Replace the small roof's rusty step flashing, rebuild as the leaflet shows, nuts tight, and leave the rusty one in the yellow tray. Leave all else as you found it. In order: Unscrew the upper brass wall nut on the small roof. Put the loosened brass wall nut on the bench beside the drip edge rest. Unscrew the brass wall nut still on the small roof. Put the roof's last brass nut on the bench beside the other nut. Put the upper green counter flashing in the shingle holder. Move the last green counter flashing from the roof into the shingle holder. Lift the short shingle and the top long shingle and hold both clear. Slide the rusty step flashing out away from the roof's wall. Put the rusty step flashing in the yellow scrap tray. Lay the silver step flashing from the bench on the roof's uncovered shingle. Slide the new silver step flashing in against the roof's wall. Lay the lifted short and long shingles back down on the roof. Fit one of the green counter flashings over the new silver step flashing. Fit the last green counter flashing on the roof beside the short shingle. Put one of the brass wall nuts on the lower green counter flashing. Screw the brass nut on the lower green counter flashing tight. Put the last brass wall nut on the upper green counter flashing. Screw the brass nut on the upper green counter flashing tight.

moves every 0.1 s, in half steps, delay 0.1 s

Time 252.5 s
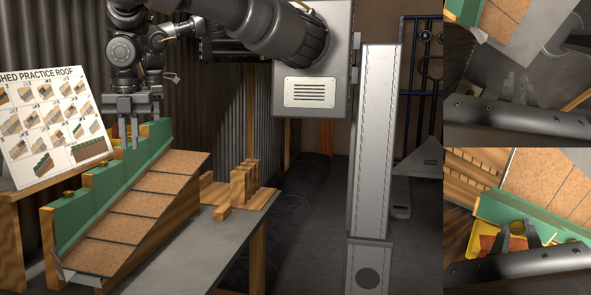C514 R439581665501600500529500404028e496493676 L447570509500600500600500501014e459479453

hold
hold
hold
hold
R500498498500512500500
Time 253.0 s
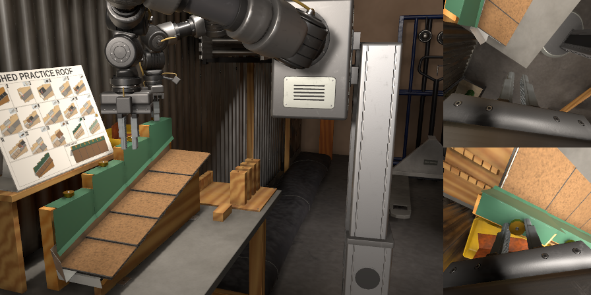C514 R439581665501600500536500407028e496493676 L447570509500600500600500501014e459479453

R500498498500524502500
R500498498500520502500
R500498498500510500500
hold
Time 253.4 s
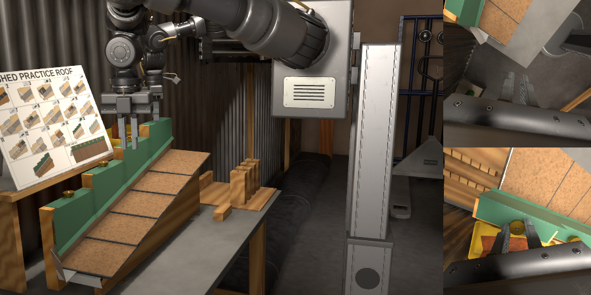C514 R439581665500600500528500404028e497494676 L447570509500600500600500501014e459479453

hold
R500498498500504500532
hold
hold
